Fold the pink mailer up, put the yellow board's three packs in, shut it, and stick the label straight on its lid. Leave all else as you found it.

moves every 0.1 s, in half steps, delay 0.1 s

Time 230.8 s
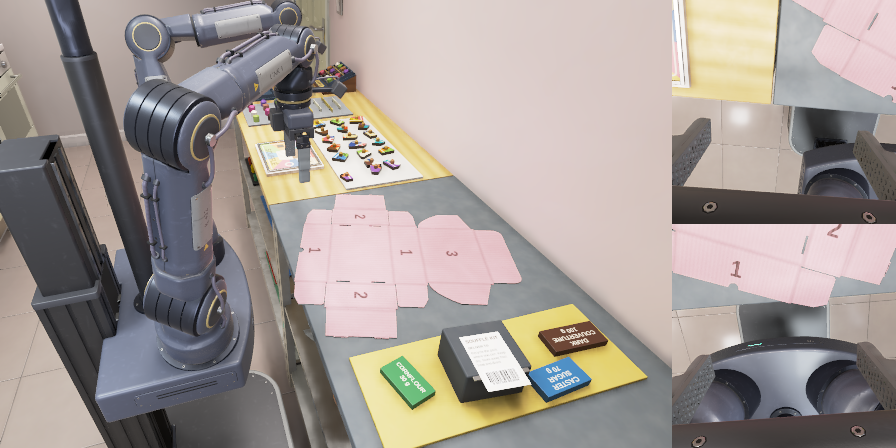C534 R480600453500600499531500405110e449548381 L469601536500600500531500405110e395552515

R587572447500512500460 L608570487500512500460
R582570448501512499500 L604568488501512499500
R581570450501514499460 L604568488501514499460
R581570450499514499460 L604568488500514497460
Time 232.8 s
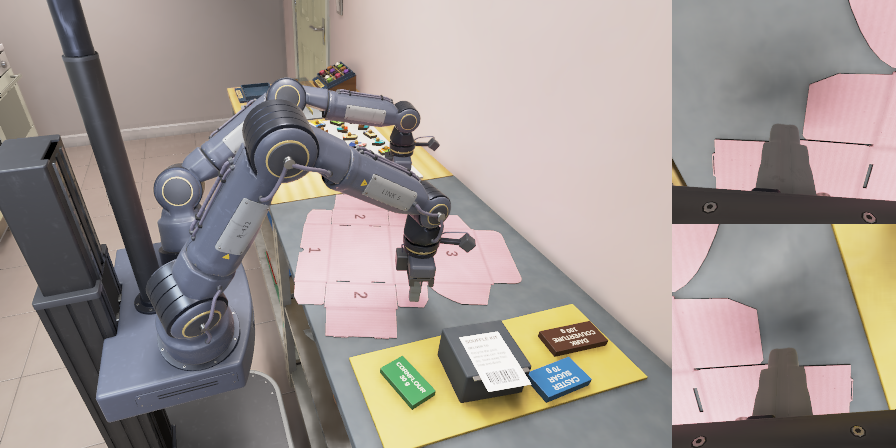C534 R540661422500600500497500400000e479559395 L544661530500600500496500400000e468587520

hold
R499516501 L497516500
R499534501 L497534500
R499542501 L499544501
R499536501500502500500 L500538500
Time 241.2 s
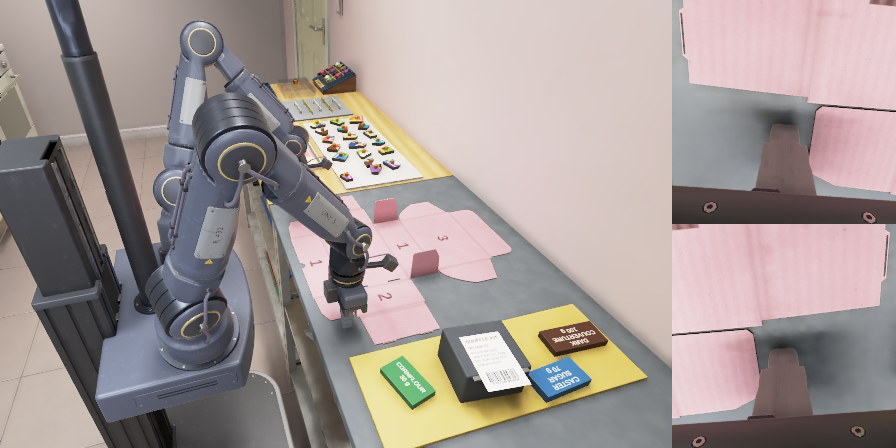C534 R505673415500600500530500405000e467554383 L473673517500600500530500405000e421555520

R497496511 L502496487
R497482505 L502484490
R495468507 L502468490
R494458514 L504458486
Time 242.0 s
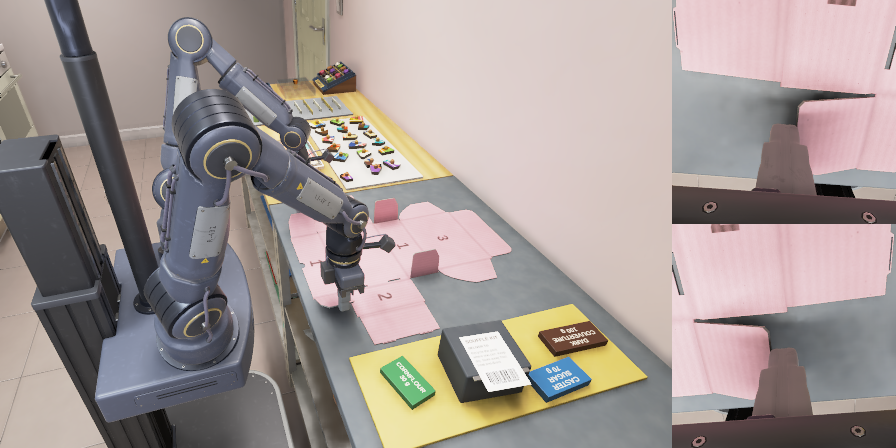C534 R504665419500600500530500405000e463552381 L474665513500600501530501405000e417554519

R501538492 L497536508
R497524500 L497522497
R495504507 L501504492499500499500
R494482511510500502500 L504482486490500495500
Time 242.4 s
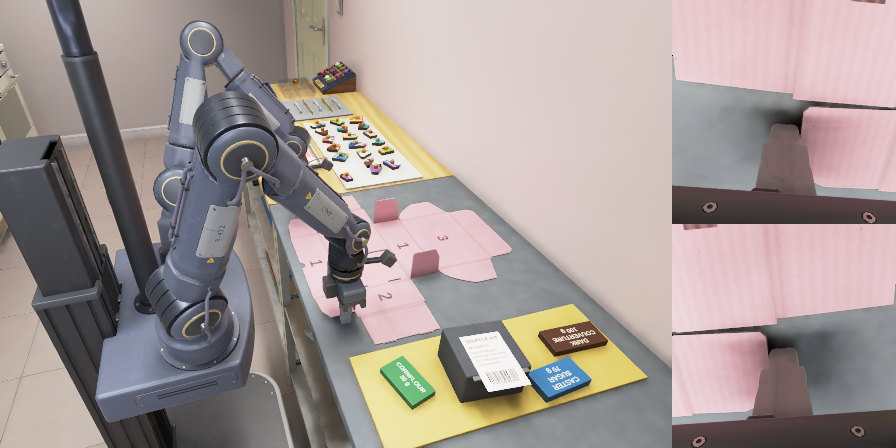C534 R504673417500600500530500405000e467553383 L474673515500600500530500405000e422555520

R493466517518500505500 L505466482481500493500
R490462525528500507500 L506462473472500493500
R487468533533500510500 L509468465467500490500
R486474542536498511500 L512474457465500488500
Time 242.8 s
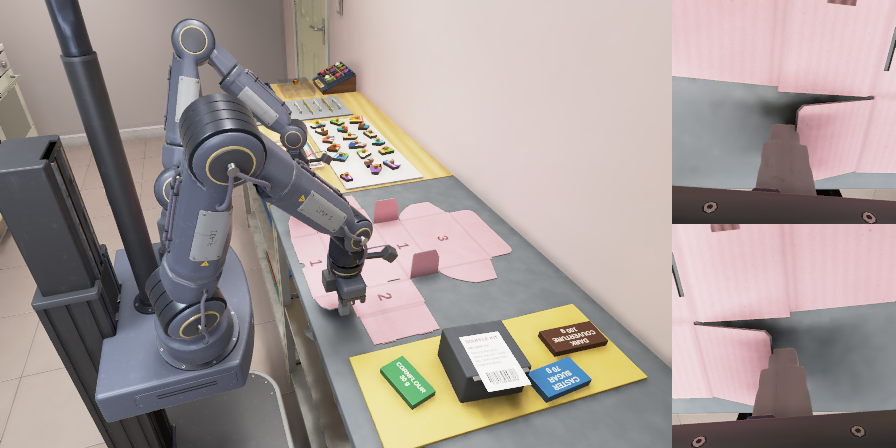C534 R503667420497599511529512405000e463553378 L474667512503599488530488405000e416555521

R483480550532498509500 L514480447468500488500
R481488557521500505500 L516490443479500495500
R481490557 L516490443493500498500
R480498558 L518496439
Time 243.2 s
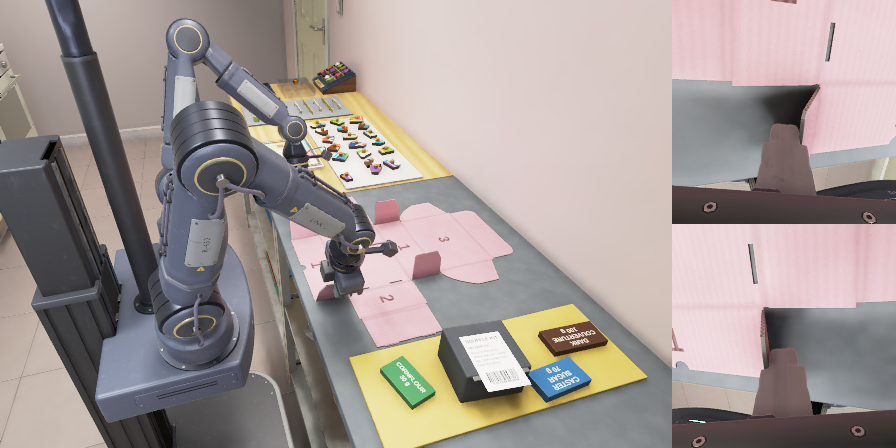C534 R500663430490594532529533410000e463553374 L477663502510594468528467410000e413555523

R479506561 L518506439
R483518553 L514518447
R485524546 L513526454
R487528533 L509528465
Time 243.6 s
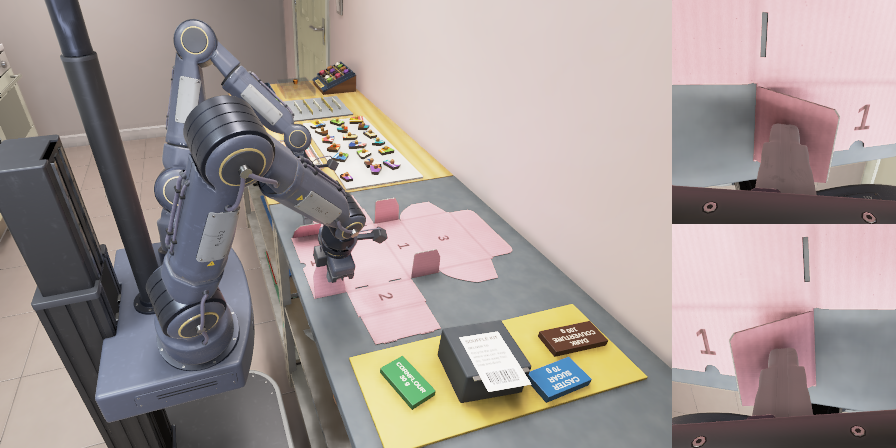C534 R497664442490594532528534410000e467554380 L481664490510594468528466410000e420555521

R490526522 L506526476
R495520512 L502520487
R497514505 L501514492
R499508501 L499508496
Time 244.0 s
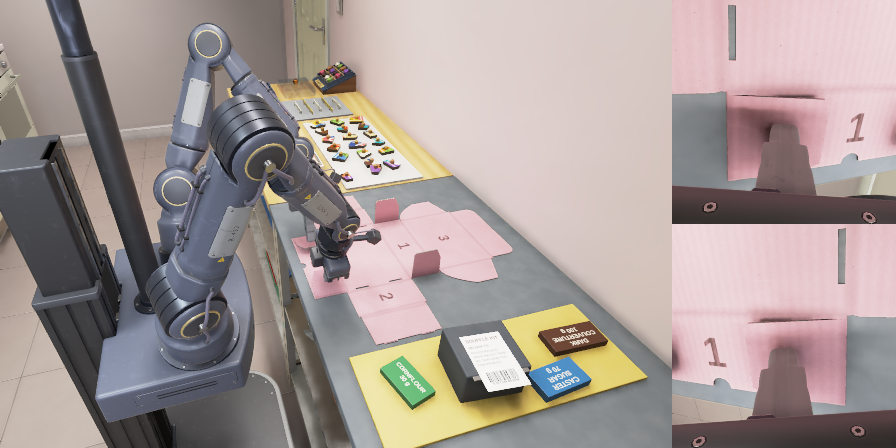C534 R495670448490594532529534410000e472555386 L483670484510594468528466410000e427557521

hold
hold
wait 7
R499498499 L499498499
R504466486 L497466508
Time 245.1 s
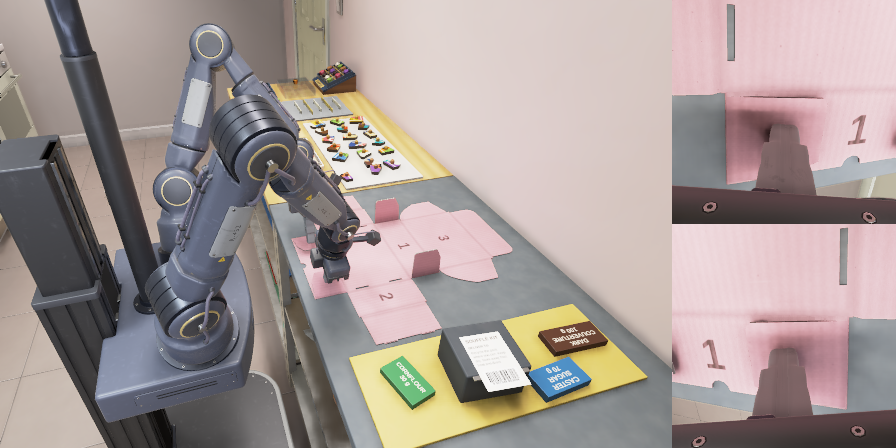C534 R495670448490594532529534410000e472556387 L483670484510594468528466410000e428557521

R514434480499500499540 L491434516
R538446512492502488540 L473444508506500500500
R562478558483502478540 L459476496511500503500
R575496581479504473540 L455496492512500505500
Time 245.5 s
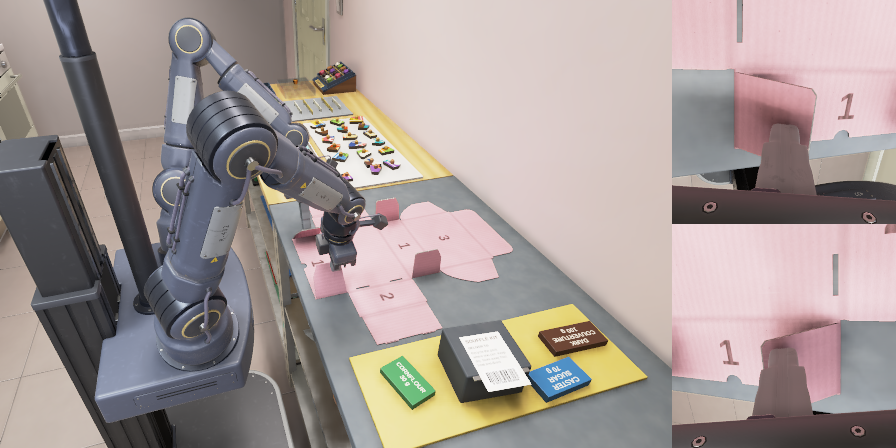C534 R501661449496596528530528409000e467553383 L479661486510595471528469409000e417554520

R575500578480504472540 L454498490511500503500
R564520566482504471540 L451496487511500503500
R551542551482504471540e499522616 L451494487512500505500
R531548529486502478540e493522592 L452496491514500504500
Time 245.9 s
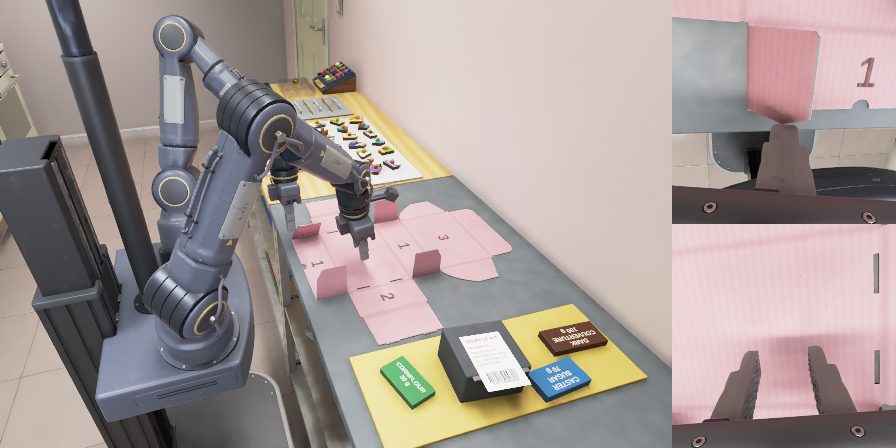C534 R516664465517598513531508405043e471556405 L469660484507598479529478407000e410552517

R509540508494500487540e494516553 L456500499514500504500
R500534497498500494540 L472508517512500505500
R499526496 L493514531512500505500
R501522499 L501510526
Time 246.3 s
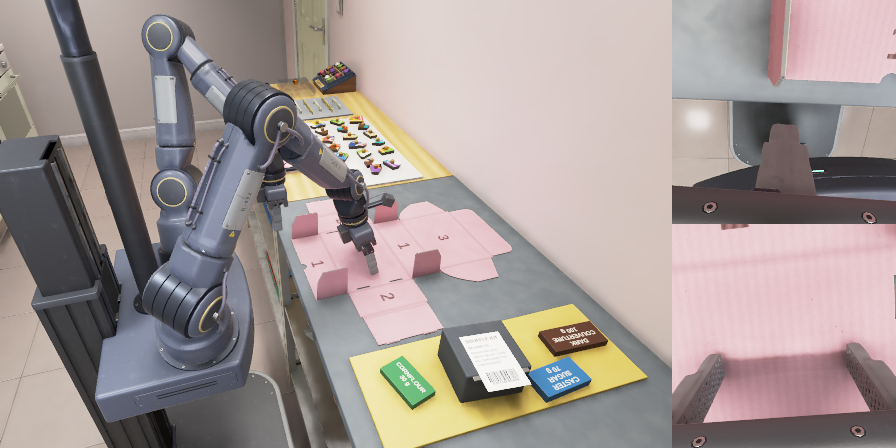C534 R519672467525597508530500405100e470559420 L462661486504599489530489405000e405551515

R500528497
R500528497 L501502501
hold
hold
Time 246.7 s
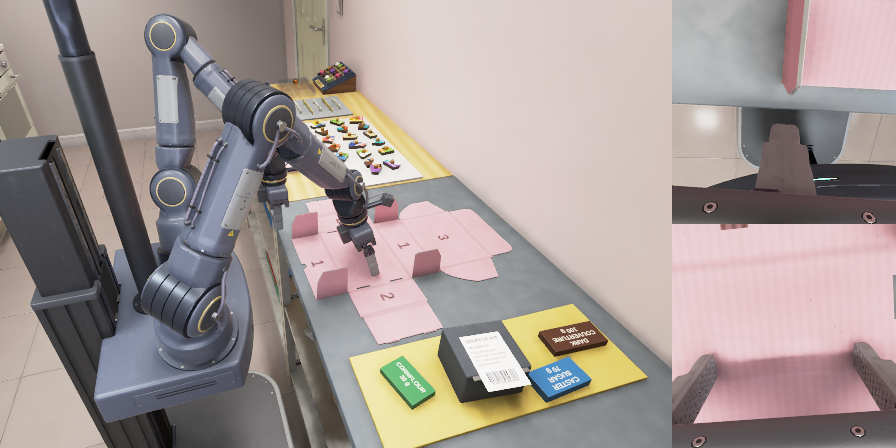C534 R519672468525596508531500405105e470560420 L462662488503600491530491405000e407551516

L501498499
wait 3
L503498500
hold
L501498499
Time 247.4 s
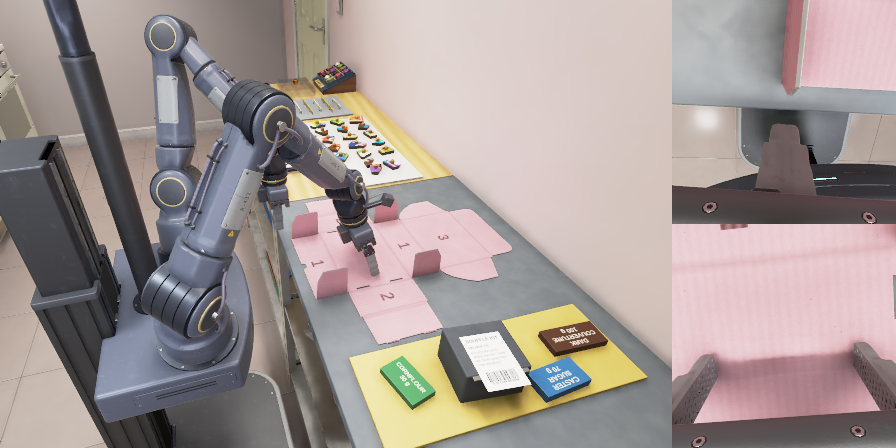C534 R519672468525596508531500405105e470560420 L462662488503600491530491405000e407552516

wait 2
L520500504501498501500
L535498506
L535492506500498500500
L528486507
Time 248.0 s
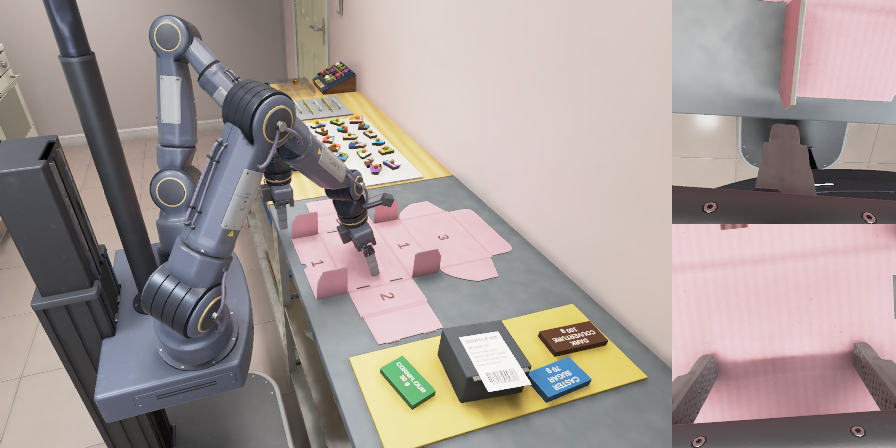C534 R519672468525596508531500405105e470560420 L466662489502600492531492405000e410552516

L528476507
L535466509
L545466514
L551472516
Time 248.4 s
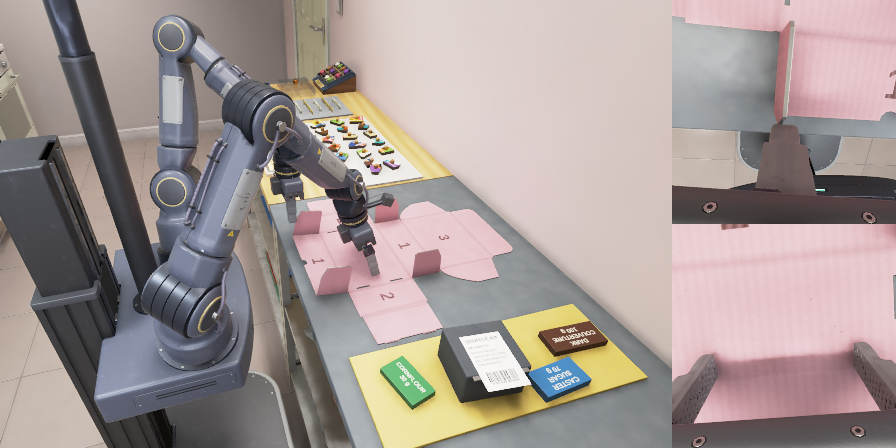C534 R519672468526596508530500405105e470560420 L472657490502600492532491405000e411552516

L558482518
L563490519
L560500519
L557510519
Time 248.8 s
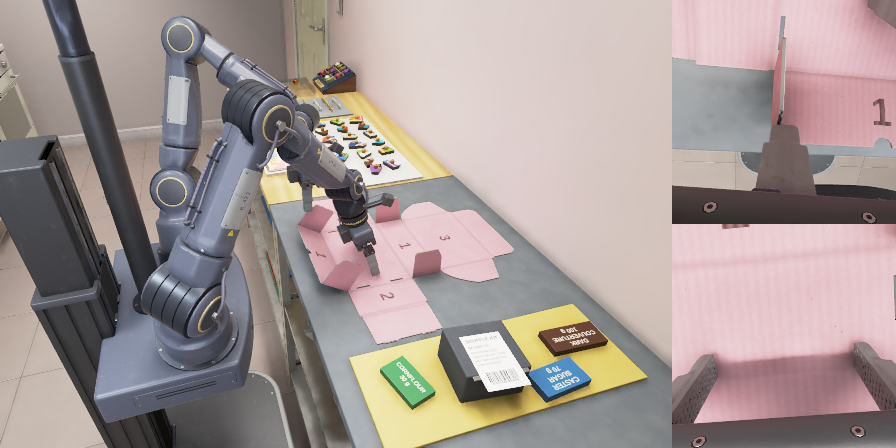C534 R519672468526596508530500405105e469560421 L483651494502600492531491405000e417553516

L553520517
L542526514
L525520510
L511510506
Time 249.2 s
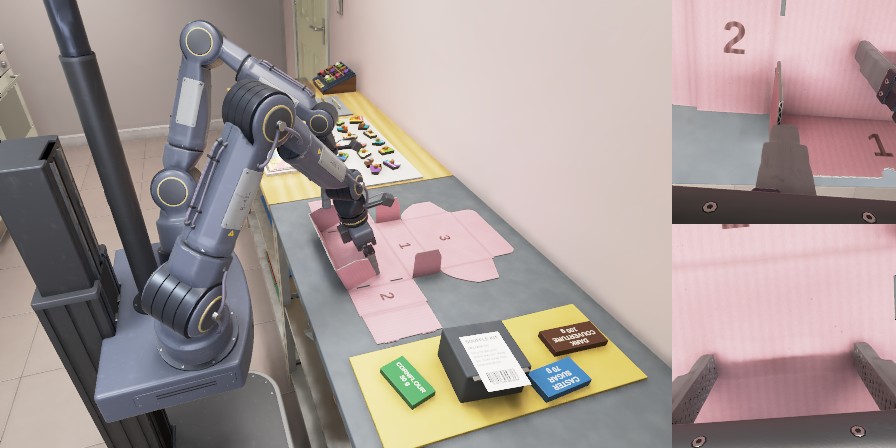C534 R519672468526596508530500405105e469560421 L494652497503600492531491405000e426555517

L521476508501500499500
L539446514502500496500
L568456522
L593484530502500496500
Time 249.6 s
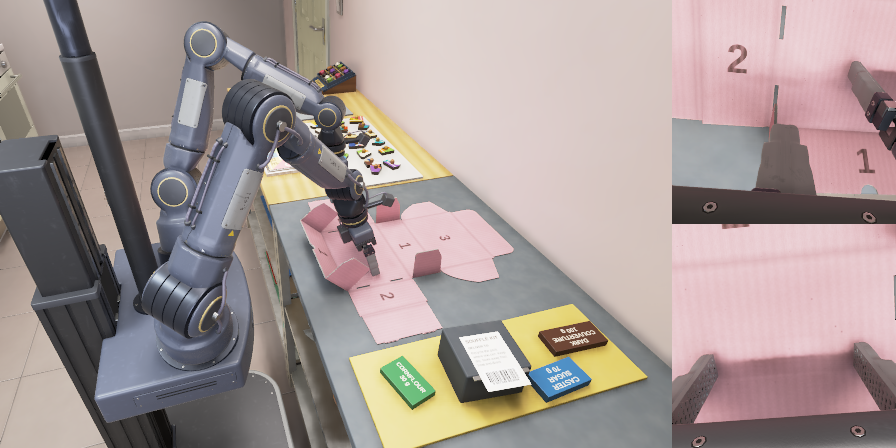C534 R519672468526596508530500405105e469560420 L500646499505600492531491405000e427555517

L604502533502500496500
L603506534502500496500
L604506536502500496500
L606506535502500493500
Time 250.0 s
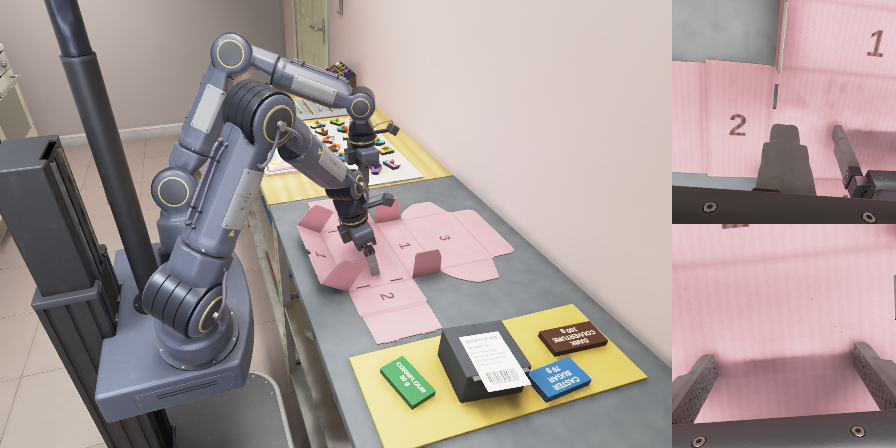C534 R519672468526596508530500405105e469560420 L521645507507600493531491405000e443562517

L606508535502500493500
L597516531
L575546524502500496500
L543574512
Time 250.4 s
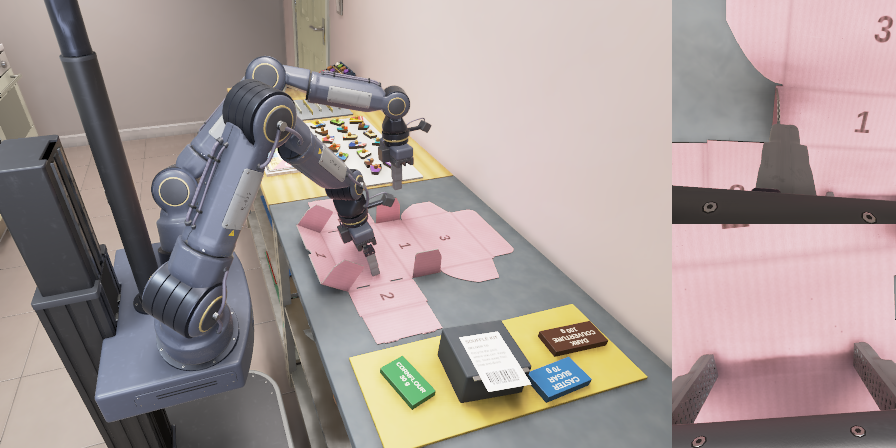C534 R519672468526596508530500405105e469560420 L543647514510599494531491405000e461576516

L507568502
L483546493
L475518493
L475496493502500496500
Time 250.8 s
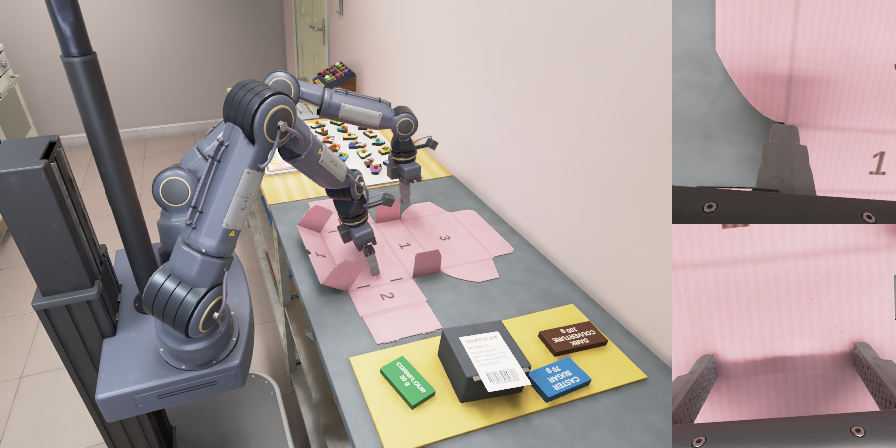C534 R519672468526596508530500405105e469560420 L547660515511599494530491405000e465581517

L472484490503500495500
L467478487503500492500e461464508
L464474487502500490500e453460507
L460472485503500489500e450456501
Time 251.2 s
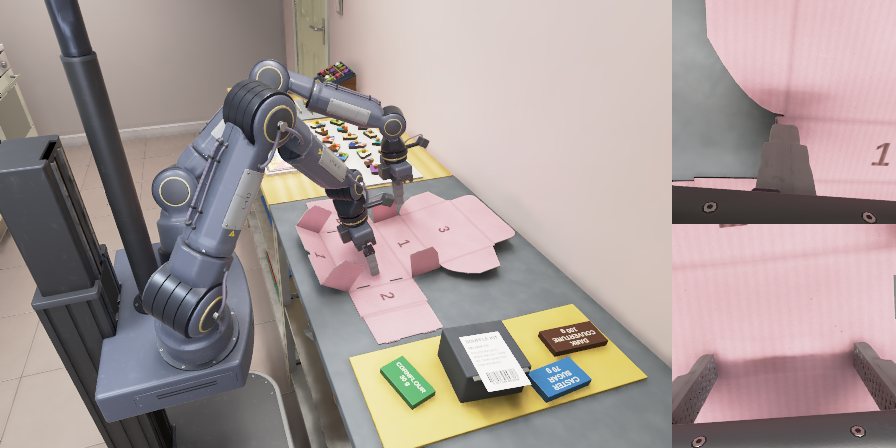C534 R519672468525596508531500405105e469560420 L542658514517598497530492405000e458575518

L457478482505500490500
L456482483503500492500
L454488482502500490500
L452492482503500489500
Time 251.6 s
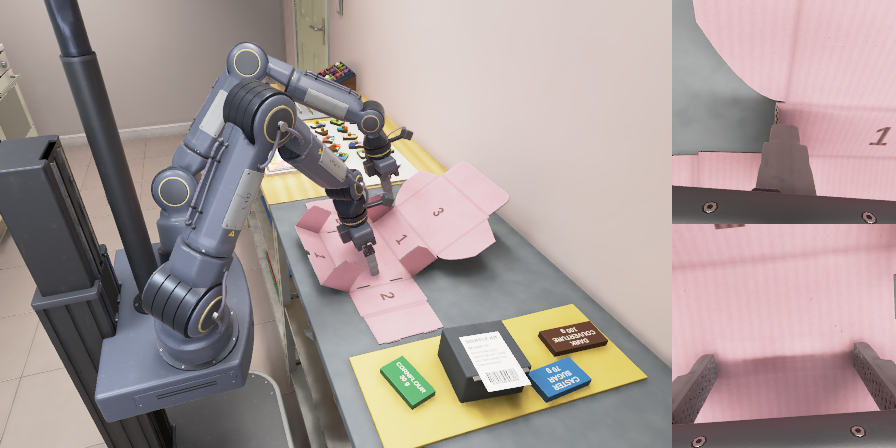C534 R519672468525597508531500405105e470560420 L535652511527596500529492405000e447565517

L453498483505500490500
L453504483503500492500
L457508485502500490500
L463514485503500492500
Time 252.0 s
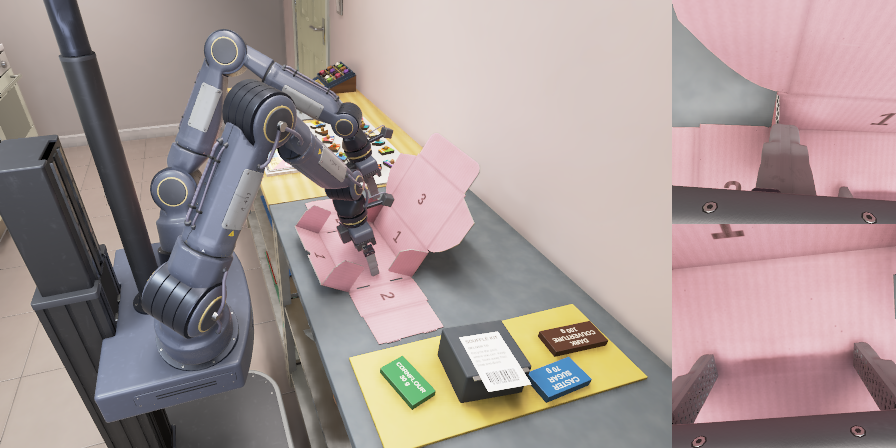C534 R519672468525596508531500405105e470560420 L525651508536593503529492405000e436559516

L470522487502500493500
L474530489502500496500
L482532495501500499500
L493528498501500499500
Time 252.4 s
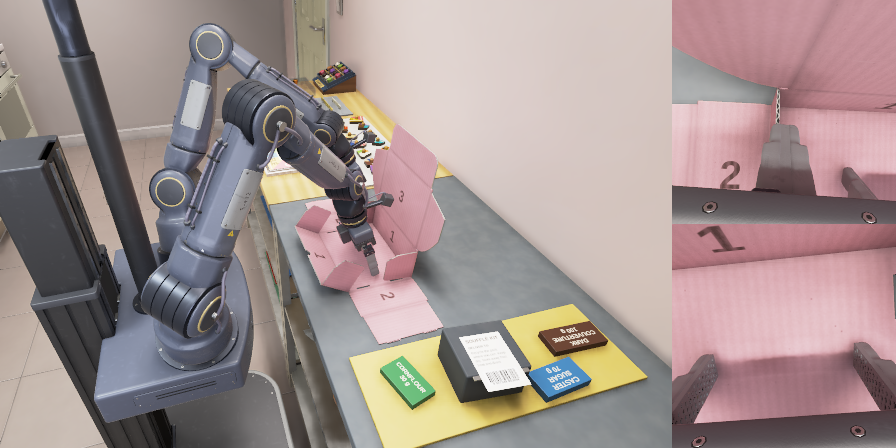C534 R519672468525596508531500405105e470560420 L518653505542590505528492404000e430555514

hold
hold
R499492496494472502500
R499456496487444503460
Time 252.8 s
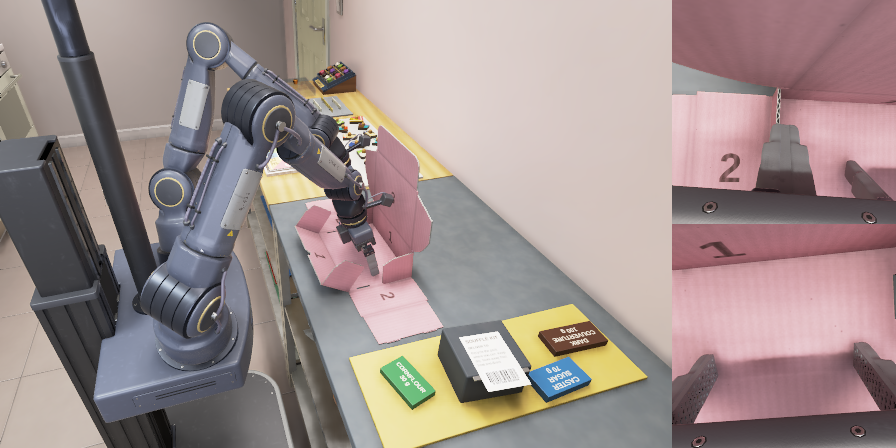C534 R519672468526596508531500405105e470560420 L516654505543590505528492404000e430555513

R500424497487434503460
R493414495487432503460
R483420481487432501500
R472432466487434501500
